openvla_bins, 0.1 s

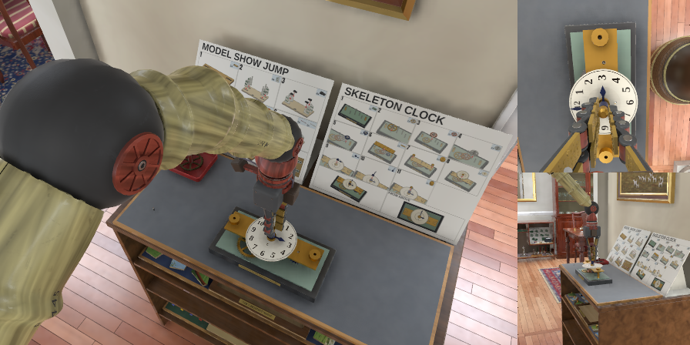R 29 119 885, -1 64 77, -46 68 -57, 13. Base. Camera 895, 1 -64 -77

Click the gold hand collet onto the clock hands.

128 128 127 128 128 128 54 128 128 128
